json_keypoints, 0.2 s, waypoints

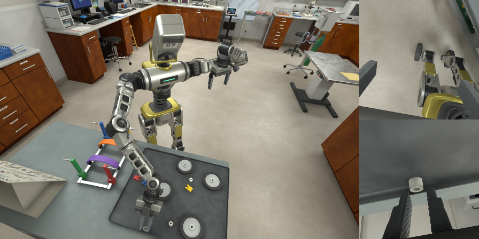R 642 -393 34, 48 -47 -74, 69 72 -1, 22. L 268 241 388, 0 0 -100, 0 -100 0, 110. Base. Camera 888 -403 883, -62 40 -67, 50 87 5
{"right": {"points": [584.4, -336.6, 123.0, 627.6, -407.8, 34.0, 656.5, -377.7, 33.8]}, "left": {"points": [267.7, 241.1, 507.8, 267.9, 176.0, 387.8, 267.7, 306.0, 387.7]}, "base": [0.0, 0.0, 0.000]}

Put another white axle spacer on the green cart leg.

{"right": {"points": [584.3, -336.7, 110.9, 627.6, -407.8, 22.0, 656.4, -377.7, 21.8]}}
